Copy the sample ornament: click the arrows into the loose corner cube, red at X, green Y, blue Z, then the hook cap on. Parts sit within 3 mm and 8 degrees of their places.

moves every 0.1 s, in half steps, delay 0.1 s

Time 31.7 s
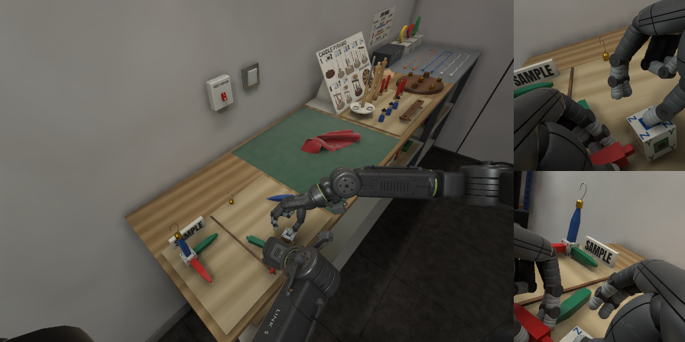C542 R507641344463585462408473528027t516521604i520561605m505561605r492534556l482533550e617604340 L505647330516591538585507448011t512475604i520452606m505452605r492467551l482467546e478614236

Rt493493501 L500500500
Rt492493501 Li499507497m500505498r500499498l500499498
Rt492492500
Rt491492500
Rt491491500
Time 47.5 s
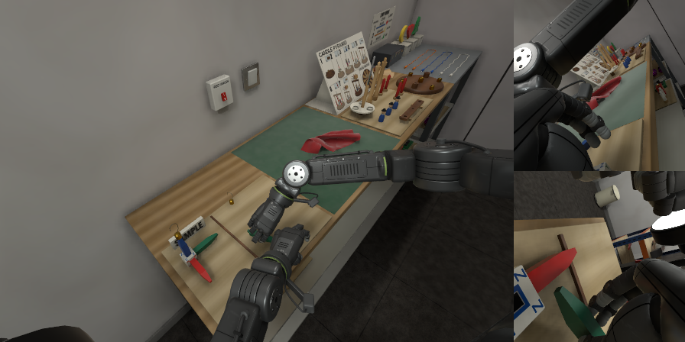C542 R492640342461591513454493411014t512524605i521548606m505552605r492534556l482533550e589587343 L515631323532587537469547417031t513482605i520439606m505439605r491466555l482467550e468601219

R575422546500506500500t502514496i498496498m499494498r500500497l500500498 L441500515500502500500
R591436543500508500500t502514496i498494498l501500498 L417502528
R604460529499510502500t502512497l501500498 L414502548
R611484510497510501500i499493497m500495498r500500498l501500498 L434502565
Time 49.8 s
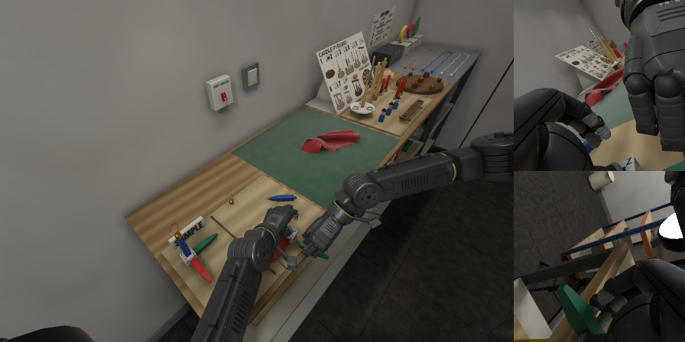C542 R524647332463591519441493420011t512526604i520549605m505550605r491535547l482535543e624592349 L512640345533587537468547418025t514476604i520439606m505439605r491466555l482467550e470607240

R507496507497502508500 Lt496516501
R506496506497502508500 Lt496517501
Lt496517501
Lt495518501
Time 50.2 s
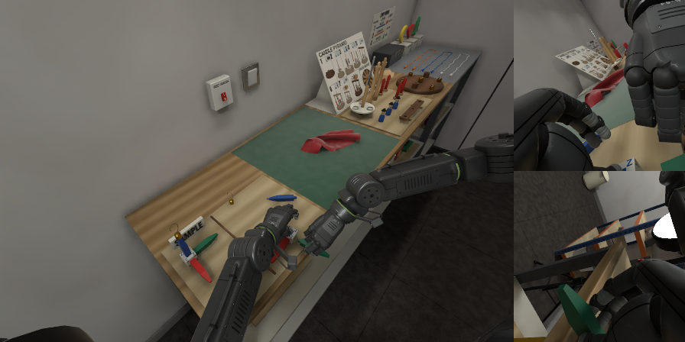C542 R525647333460590518440489420011t512526604i520549605m505550605r491535547l482535543e626592348 L512640345533587537468547418026t514477604i520439606m505439605r491466555l482467550e470607240

R500498500502500501500 Lt495519501
Lt495520501
hold
Rt501514496i498493498m500493497r500501500 Lt495521500
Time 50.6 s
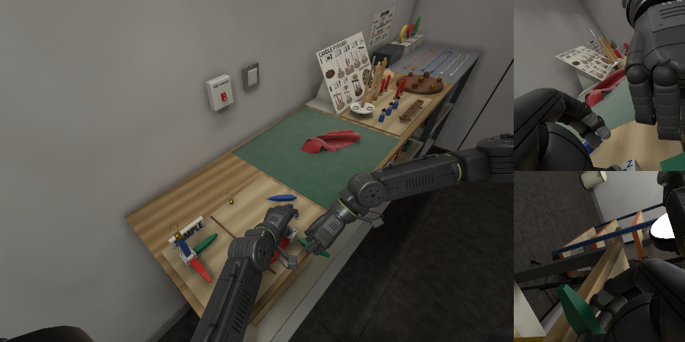C542 R525647333459589519440489420011t512526604i520549605m505550605r491535547l482535543e627592348 L512640346533587537468547418027t513478604i520439606m505439605r491466555l482467550e470607240

R496500500t501520493i498490497m500491496 Lt495521500
R492500502501500498500m499491495 Lt495522500
R488500504t502521492i498489496m499490495 Lt495522500
R487500506
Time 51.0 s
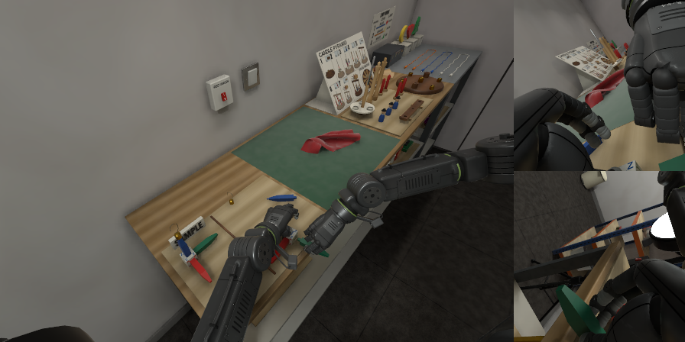C542 R524647333459589519440490420010t512527604i520549606m505550605r491536547l482535543e625592348 L512639346533587537468547418028t513480604i520439606m505439605r491466555l482467550e470607240

R486500508 Lt495522500
R486500510
R485498512 Lt494522500
R486498510
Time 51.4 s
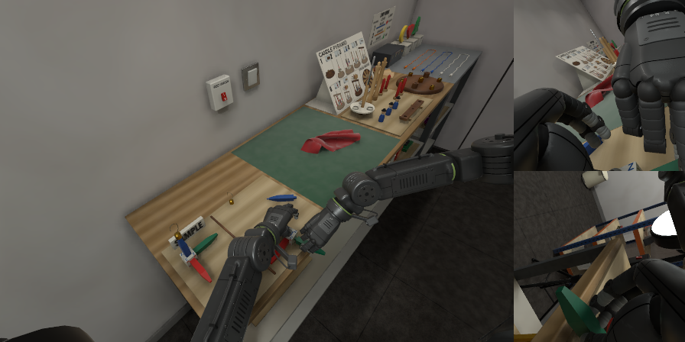C542 R522647335460589519440490420010t512527604i520549606m505550605r491536547l482535543e623593348 L512639346533587537468547418029t513481604i520439606m505439605r491466555l482467550e470607240

R488498509 Lt494523499
hold
R498500503
R503500499 Lt498522500
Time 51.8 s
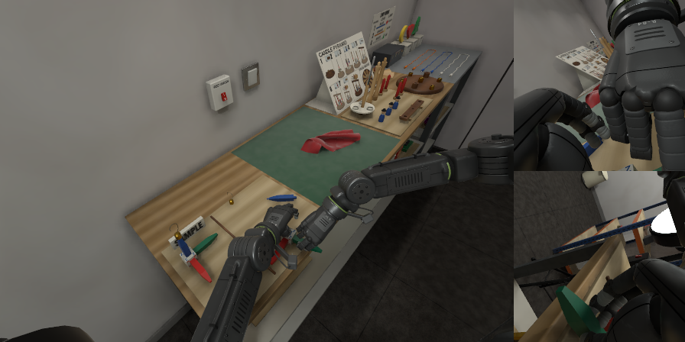C542 R520647336460590519441490420010t512527604i520549606m505550605r491536547l482535543e621593348 L512639346533587537468547418030t510481604i520439606m505439605r491466555l482467550e470607240

R508500495 Lt499522500
R510500495 Lt500521500
R509498494
R508498495 Lt500520500
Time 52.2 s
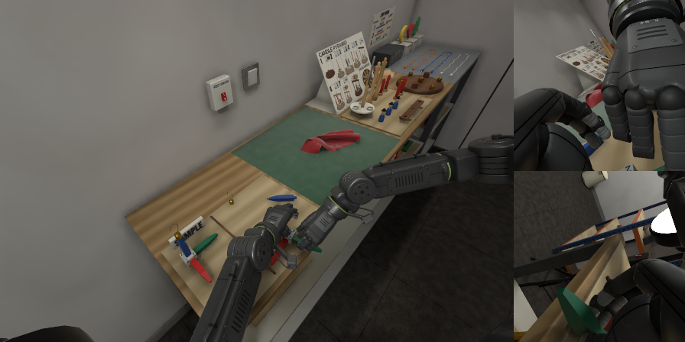C542 R521647336459589519440490420010t511527604i520549606m505550605r491536547l482535543e622593348 L512639346533587537468547418030t511482604i520439606m505439605r491466555l482467550e470607240

Lt499519500
hold
Lt497518500
Lt497517500
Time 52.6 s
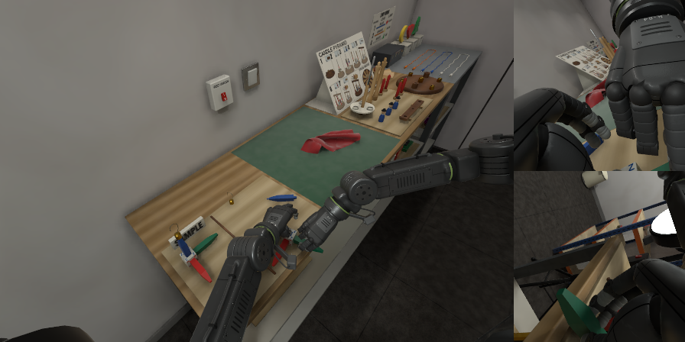C542 R521647335460589519440490420010t511527604i520548605m505550605r491536547l482535543e623593348 L512639346533587537468547418031t514482604i520439606m505439605r491466555l482467550e470607240

Rt505521492m499489495 Lt497516500
hold
Lt496515501
Lt496514501
hold
Rt504518494i498491497m500491496 L504510498500500500500t496514501
R503500499500502500500t502508498i499496499m500496499 L508510503
Rt500499500i500501500m500501500 L511510509
Rt500499500 L510510511t496513501
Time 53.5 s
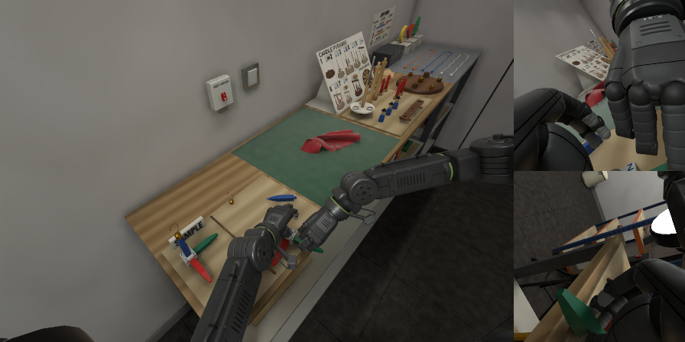C542 R521647335460589519440490421012t511525605i520549606m505551605r491536547l482535543e623593348 L512639346533587537468547418031t513482604i520439606m505439605r491466555l482467550e470607240

Rt500499500i500502500m500502500 L509510508
R503498499t500499500i500503500m500503500 L507508504
R503494499t501496500i500505500m500505500 L504502500t496511501
R503484499t501491500i500511500m500509500r500499504l500500502 L504494500
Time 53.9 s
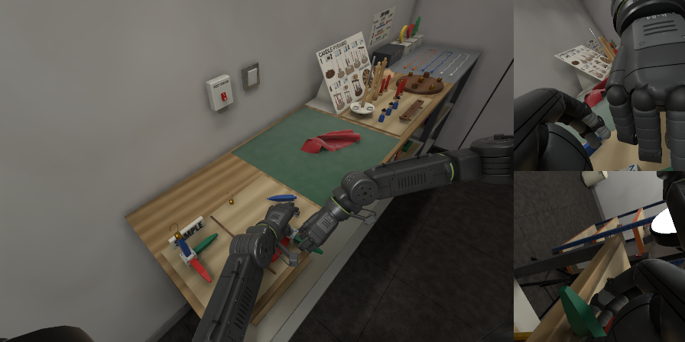C542 R522646335460589519440490421018t511523605i520552606m505554605r491536547l482535543e623592348 L513639347533587536468547418032t513483604i520439606m505439605r491466555l482467550e471608241

R506474501t502493500r500499503l501498504 L503484499t496510501
R514462511498502499500t501496500r500498506l500499503 L501472506498498499500t496508501
R524452526498504496500t501500500m501502500r500499504l500498504 L500464512494496499500t498504500
R537446551496506495500r500499504l500499503e532460517 L500462531485492498500t501495500
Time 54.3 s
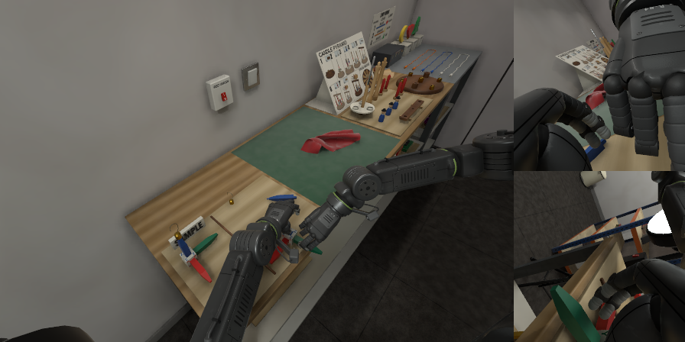C542 R523641337461590519439490422033t512516605i520562606m505562605r492534553l482534547e626590350 L513636348533587536469546417040t509492605i520439606m505439605r491466555l482467550e470608242

R547448572494508494500 L499466547478486498500t503491500
R556454591493512493500r500500502 L497476566470482495500t503492500
R561462602492514490500l500500501 L496488578465478492500t502495500
R564468606492514490500 L495504584463476491500
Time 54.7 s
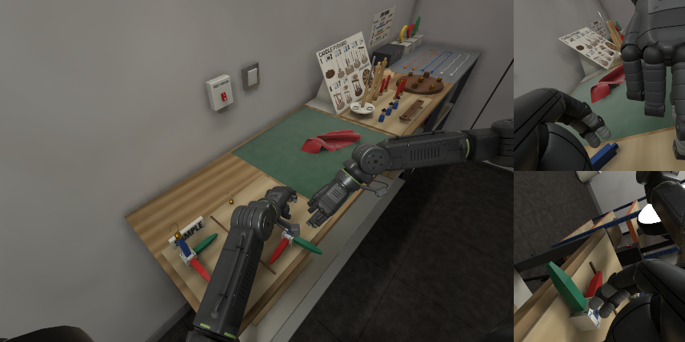C542 R531634349465592518435490425032t512517605i520562606m506562605r492534555l482533549e631584352 L512632356533591526476535409032t512484605i520439606m505439605r491466555l482467550e472608250

R566474607492514490500 L494518586461474490500
R564482608491514492500 L494526578464474489500
R566490609491514492500 L494530567469476490500
R561496602491514492500l501500500e504486505 L497528550478482491500
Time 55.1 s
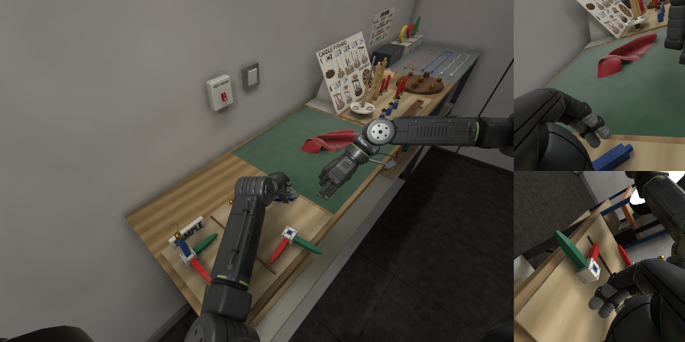C542 R542630368471594516428489431032t512517605i520562606m506562605r492534556l482533550e637581352 L511635370536593510491514401031t512483605i520439606m505439605r491466555l482467550e478608267

R554500590493512493500 L498522534484486495500
R542502569494510494500 L498514518
R530504547496506495500
R517502525498504496500 L498502499500498500500
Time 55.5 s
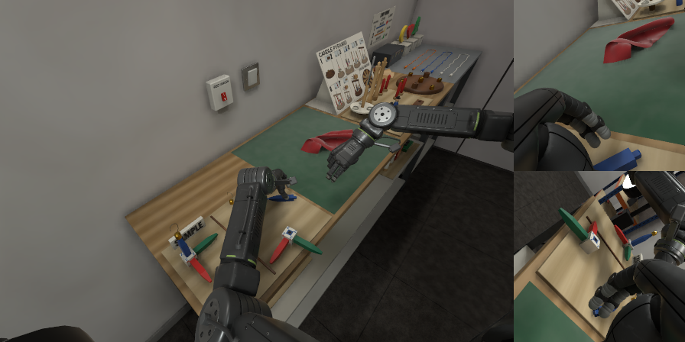C542 R551630383476596512423489437032t512517605i520562606m506562605r492534556l482533550e638579353 L511639376539592504499505400031t512483605i520439606m505439605r491466555l482467550e483606276

hold
hold
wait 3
L499498497
R498500496 L498498496
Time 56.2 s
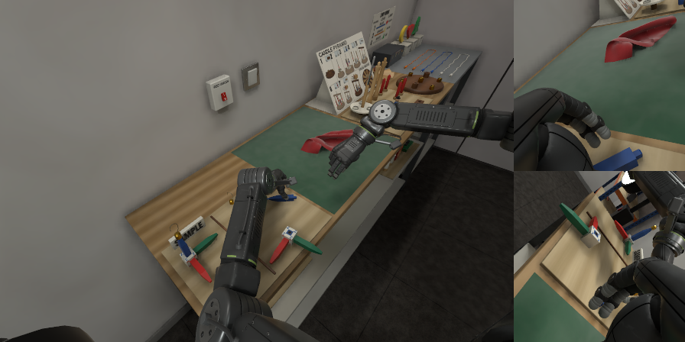C542 R552630385477597512422489438032t512517605i520562606m506562605r492534556l482533550e638579353 L511639376539592505500505400031t512483605i520439606m505439605r491466555l482467550e483606276

hold
hold
hold
R501498498 L502506501
L503514507
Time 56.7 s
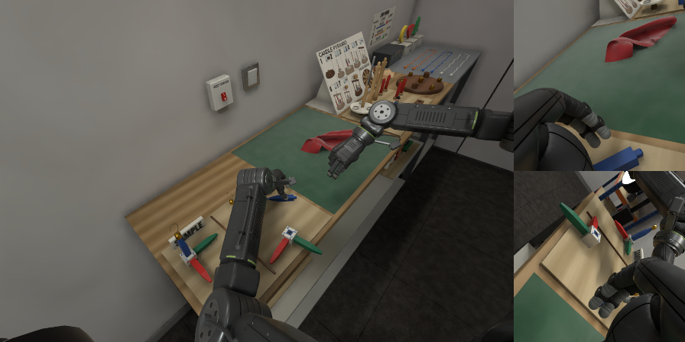C542 R552631385477597512422489438032t512517605i520562606m506562605r492534556l482533550e637579353 L511639376539592505500505400031t512483605i520439606m505439605r491466555l482467550e483606276

L507528511
L509536515
L510540514
L509538508
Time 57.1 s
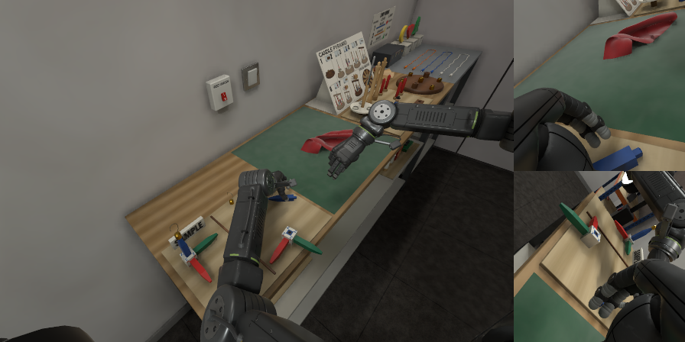C542 R552631385477597512422489438032t512517605i520562606m506562605r492534556l482533550e637579353 L512644378539592505500505400031t512483605i520439606m505439605r491466555l482467550e486607278

L508530503
L506522499
hold
hold
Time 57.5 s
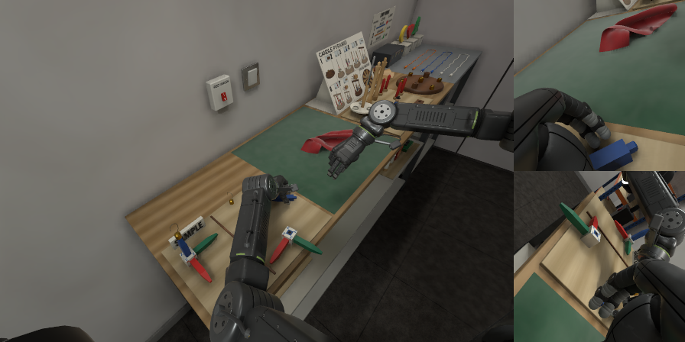C542 R552631385477597512422489438032t512517605i520562606m506562605r492534556l482533550e637579353 L513649379539592505500505400031t512483605i520439606m505439605r491466555l482467550e487608279

Lt500499500
Lm500501500
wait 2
L501504498t500494500i500507500m500505500
L501506498
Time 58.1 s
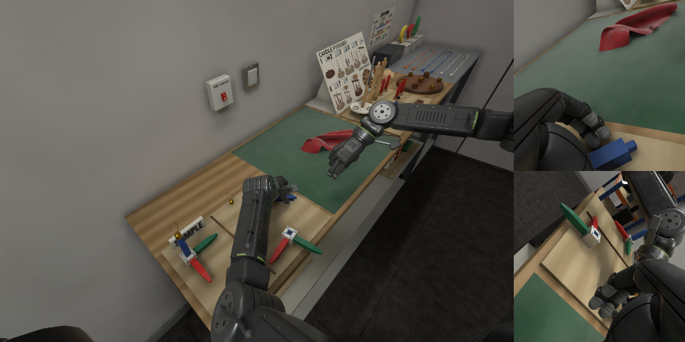C542 R552631385477597512422489438032t512517605i520562606m506562605r492534556l482533550e637579353 L513649379539592505500505400030t513482605i520440606m506440605r491466555l482467550e488608279

Lt500493500i500507500m500505500
Lt500494499i500507499m500505500
Lt499494499i500507499m500505500
Lt499495500i500506500m499505500
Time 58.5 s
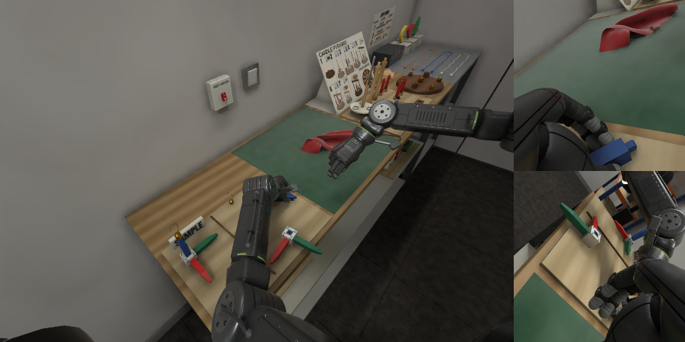C542 R552631385477597512422489438032t512517605i520562606m506562605r492534556l482533550e637579353 L513649379539592505500506400017t513476605i520449606m506443605r491466555l482467550e488608279

L501506494t500501500i500501500m499505500
Lm499505500
L501504494i499500499m500505500
L500500496m500505500
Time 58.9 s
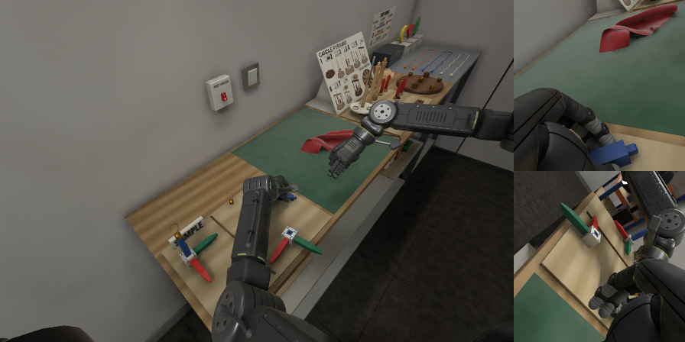C542 R552631385477597512422489438032t512517605i520562606m506562605r492534556l482533550e637579353 L513649379539592506500506400016t512476605i520450606m506446605r491466555l482467550e488608279

L500490493498500503500m500505500
L501478491499502506500m500505500
L501466487500504512500t500499500m500506500
L502458482500508519500t500497499m500501499
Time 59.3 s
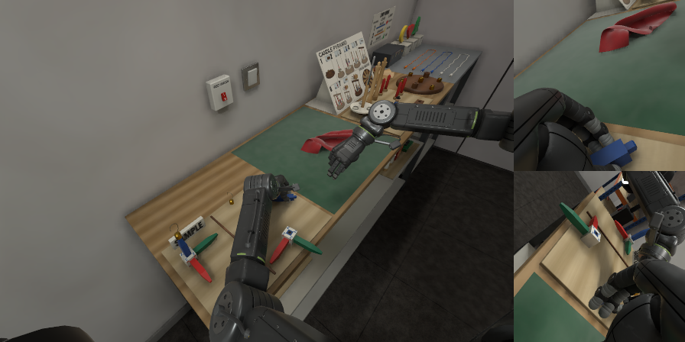C542 R552631385477597512422489438032t512517605i520562606m506562605r492534556l482533550e637579353 L513647379537593505499505400014t513477605i520450605m506451606r491466555l482467550e487608279

L502460473501512529500t500492498i500503499m499502498r500500499l501500499
L503464469500514538500t501487496i499505498m499504497r500500497l501500498
L505468465502516542500t501487496i499506498m499506497
L504470463503516544500t501488497l501500498
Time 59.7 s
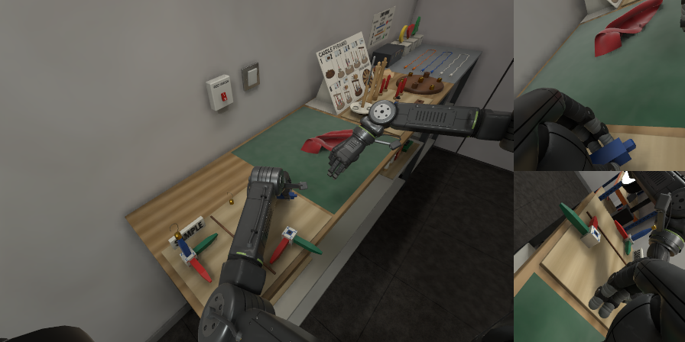C542 R552631385477597512422489438032t512517605i520562606m506562605r492534556l482533550e637579353 L513640374517598503490505401011t513474604i520450605m505451605r491466553l482467548e483606277

L505472461503518544500t501489497r500500498l501500498
L505476458505518545500r500500498
L505478458506518544500r500500498l500500498
L505480458509518543500
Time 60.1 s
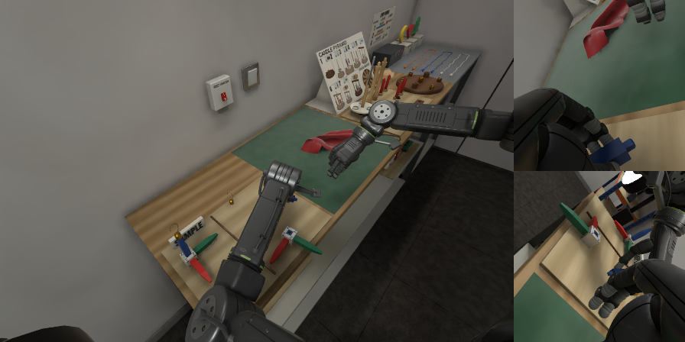C542 R552631385477597512423489438032t512517605i520562606m506562605r492534556l482533550e637579353 L513636367491599506479504402011t513474604i520450605m505451605r492466551l483467546e479604275

L505482458509518543500r500500498l500500498
L505484458510518544500
L505486458511518542500
L503486457513518543500t500489497r500499498l500499499
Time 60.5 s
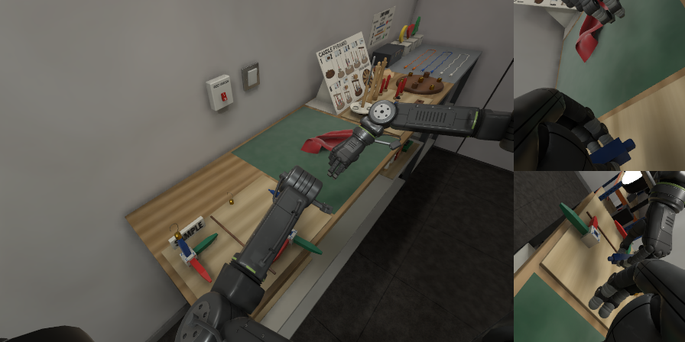C542 R552631385477597512423489438032t512517605i520562606m506562605r492534556l482533550e637579353 L513633361467593515468503405011t513474604i520450605m505451605r492467549l482467545e477604272

L504488455514518542500
L504492455516518543500
L504494455517518541500
L503496457517518541500
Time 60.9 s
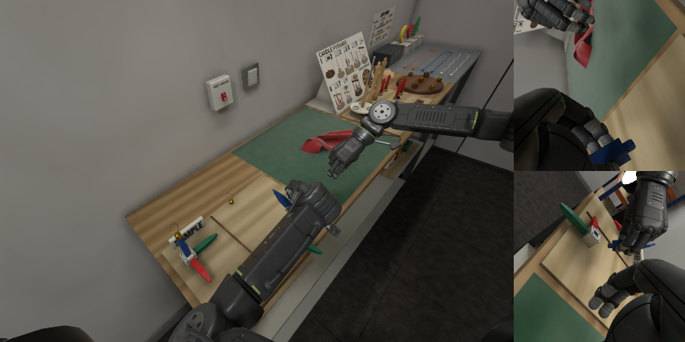C542 R552631385477597512423489438032t512517605i520562606m506562605r492534556l482533550e637579353 L513631354447580527457502410011t512475604i520450605m505451605r492466548l482466544e474604267

L502498459518518539500r500499499l500499499
L502500459520518540500
L502502459522518540500
L502504459523518538500e486500463
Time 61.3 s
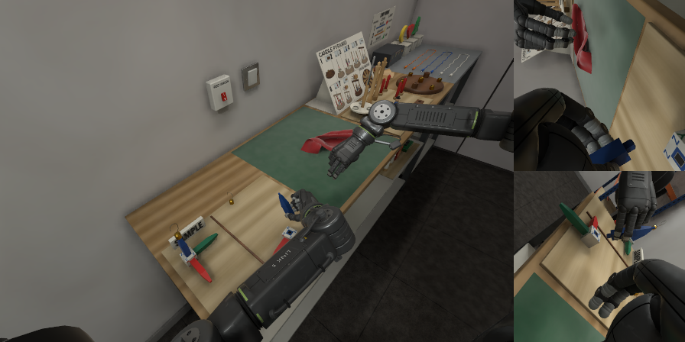C542 R552631385477597512423489438032t512517605i520562606m506562605r492534556l482533550e637579353 L512630349435565540448501415011t512475604i520451605m505451605r492465547l482465543e472604263

L500508462521518534500
L500514467519516530500
L500520474516512524500
L500522481511508516500
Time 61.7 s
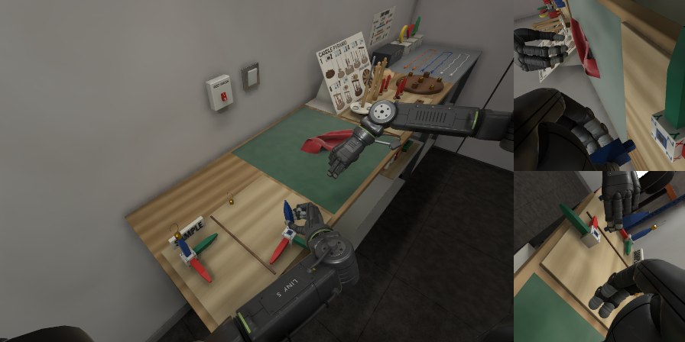C542 R552631385477597512422489438032t512517605i520562606m506562605r492534556l482533550e637579353 L512632343429545554439500420011t512475604i520451605m505451605r492465547l482465543e470605256

L500520488506504509500
L501514494
L501508498
L501504498
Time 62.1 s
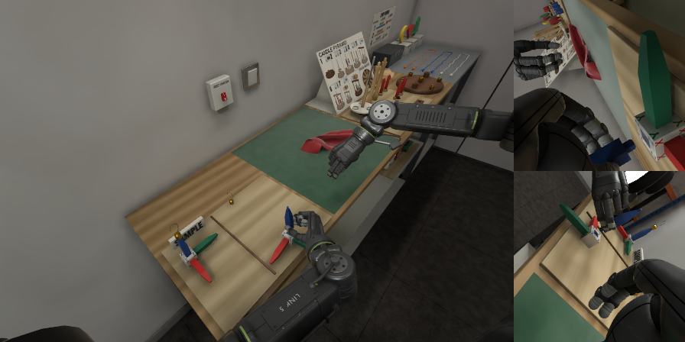C542 R552631385477597512422489438032t512517605i520562606m506562605r492534556l482533550e637579353 L512635342428539557438500422011t512475604i520451605m505451605r492465547l482465543e470606253

hold
hold
L501502498504500505500t501487496i499507498m500507497r500499500
L501504498505500510500t502481494i499509497m500509496
L502510497508500514500t502480493i499510496
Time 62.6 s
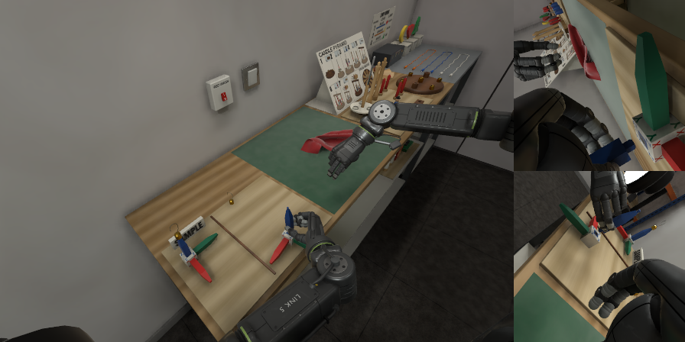C542 R552631385477597512422489438032t512517605i520562606m506562605r492534556l482533550e637579353 L512635342428538558438500422011t512474604i520451605m505451605r492464547l482465543e471607253

L501512498508498514500i498510496m499510495
L501512498
L501512498504500505500
L501514498
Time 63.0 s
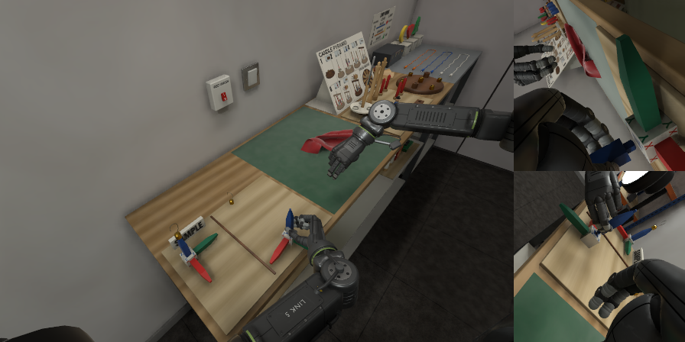C542 R552631385477597512422489438032t512517605i520562606m506562605r492534556l482533550e637579353 L512637342425530559438499421010t512474604i519451605m505451605r492464547l482465543e473608253

L501516498
L501516498
L499516497
L499512497
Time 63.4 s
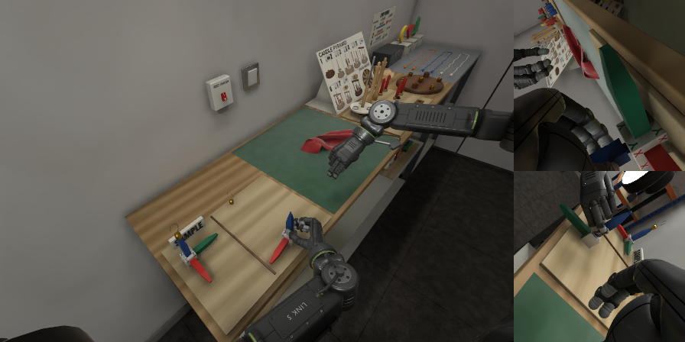C542 R552631385477597512422489438032t512517605i520562606m506562605r492534556l482533550e637579353 L512640342425530559438499422010t512474604i519451605m505451605r492464547l482465543e473609252

hold
L501504498
L501500498
L499496497
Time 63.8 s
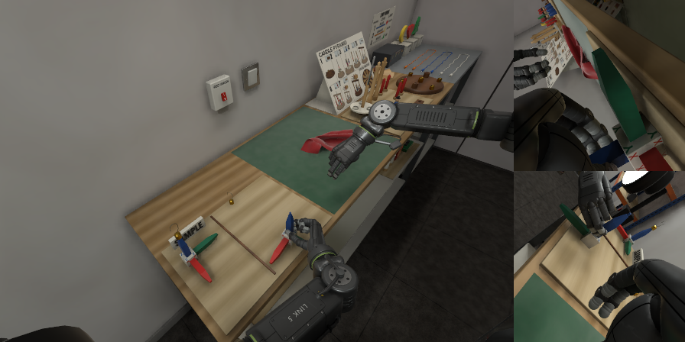C542 R552631385477597512422489438032t512517605i520562606m506562605r492534556l482533550e637579353 L512640342425529559438499422010t510474604i519451605m504451605r492464547l482465543e474609252

L499492497
hold
hold
hold
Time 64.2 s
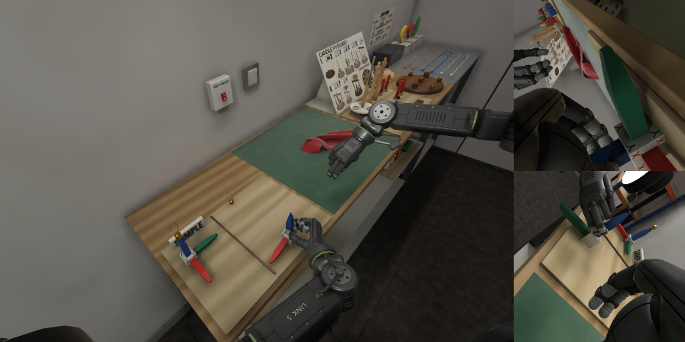C542 R552631385477597512422489438032t512517605i520562606m506562605r492534556l482533550e637579353 L512640342425530559438499422010t512474604i519451605m505451605r492464547l482465543e473609252

hold
hold
R494498491 L501500498t501489497i500505498m500505498
R486498484 L501502498t499500500i500501500m500501500
R472498469 Lt500501500i500499500m500499500
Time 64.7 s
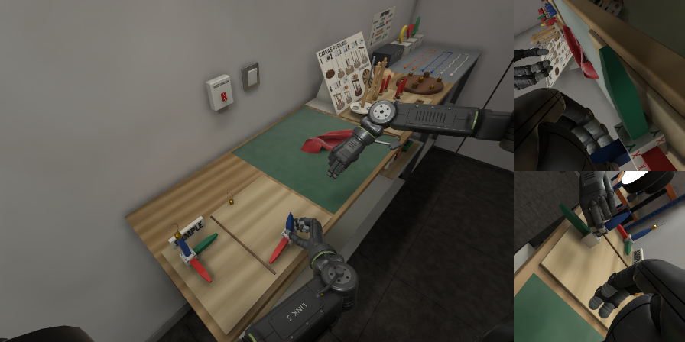C542 R552631384477597512422489438032t512517605i520562606m506562605r492534556l482533550e637579353 L512639342425530559438499422011t512475604i519451605m505451605r492464547l482465543e473609252

R459500456 Lt500501500i499498500m500498500
R444500442 Lt500501500i500497500m500498500
R438498433e474500505 L502498497t500502500i500497500m500497500
R438498433 L508496491t501508500i500491500m500490500r500500502l500500502
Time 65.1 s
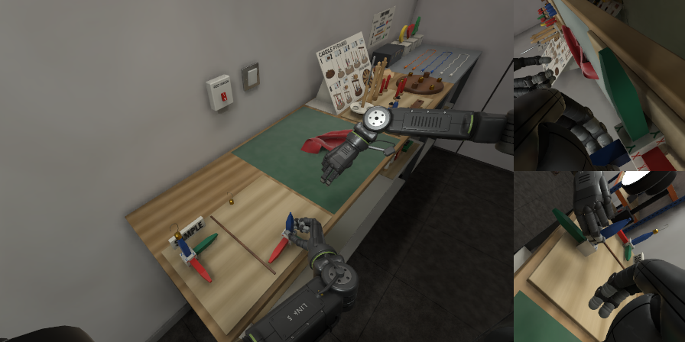C542 R544631377477597512422490438032t512517605i520562606m506562605r492534556l482533550e635580353 L512640342425530559438499422016t512477605i519448605m505449605r492464547l482465543e473609252

R444498442 L517490484t501507500i500491500m500490500r500501503l500501503
R456498454 L524484480498498499500t501504500i501493500r500502506l501502505
R471498468 L524476480496496495500e515516491
L515468488491492488500m501499500r500500503l500500502e517518487
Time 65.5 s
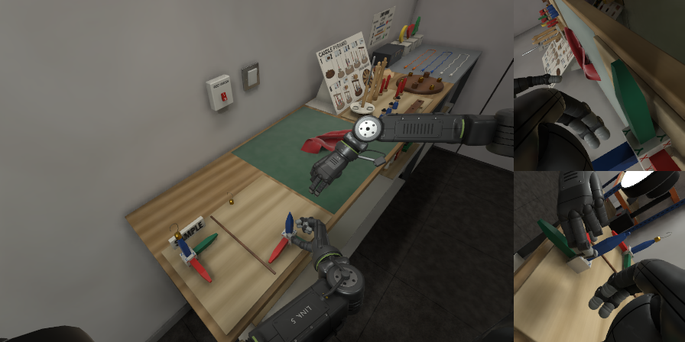C542 R535631367477597512422490438032t512517605i520562606m506562605r492534556l482533550e630580354 L515637339425531558438498421032t512483605i520439605m505439605r492466552l482467547e475610252

R495498490 L503462499488490478500r500500502l500500501e515516488
L485460512485488472500l500500501e503504502
L470460521482486468500r500500502
L458464530480484464500l500500501
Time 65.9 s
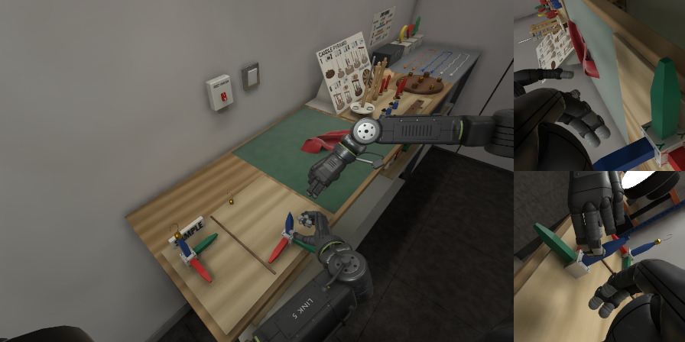C542 R534631366477597512422489438032t512517605i520562606m506562605r492534556l482533550e629580354 L515632339426544551443500418032t513483605i520439605m506439605r492466554l482467549e476612250

L449468537479484461500r500500501l500500501
L444472541480484460500
L439478545482484461500
L435484547483484459500
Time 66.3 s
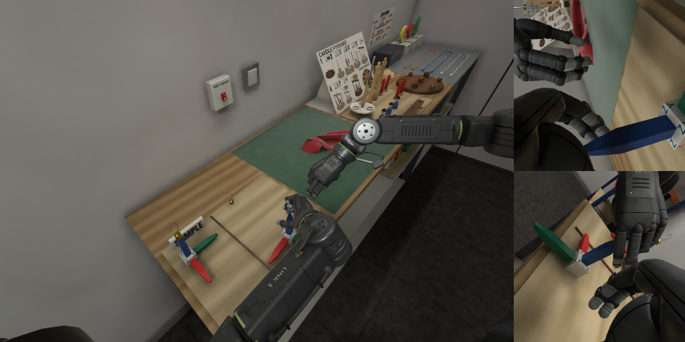C542 R534631366477597512422489438032t512517605i520562606m506562605r492534556l482533550e629580354 L505628347436568536452502412032t513483605i520439605m506439605r492466555l482467550e472607256

L430490548485484460500
L427496549486484458500
L426498551486484458500
L425502552487484457500
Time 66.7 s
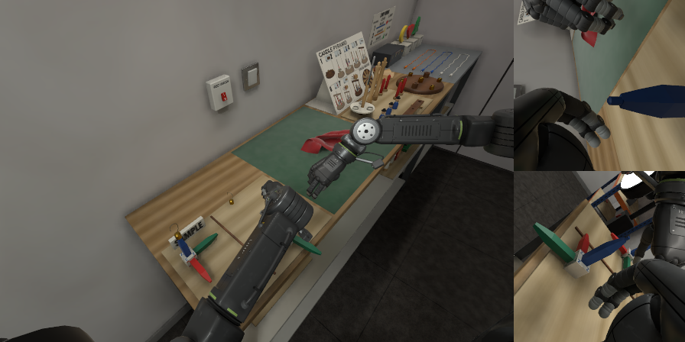C542 R534631366477597512422489438032t512517605i520562606m506562605r492534556l482533550e629580354 L493628355452584523462504408032t513483605i520439605m506439605r492466555l482467550e469602259

L424504554490484456500
L422508553491486457500
L423510551491486457500
L424512550491486457500
